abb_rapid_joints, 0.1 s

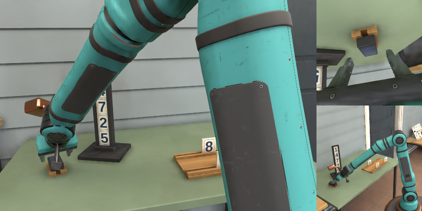R joints -38 8 120 -60 14 72, 672 421 72, 67 26 -70, -35 94 0, 70. Camera -139 213 413, 96 -17 -23, -18 -98 -2
MoveAbsJ [-38.2,7.8,120.2,-60.4,14.2,72.1], vmax, fine, tool0;
g_MoveTo 70.1;

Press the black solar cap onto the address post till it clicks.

MoveAbsJ [-38.0,9.0,119.8,-62.3,13.8,74.0], vmax, fine, tool0;
g_MoveTo 68.0;
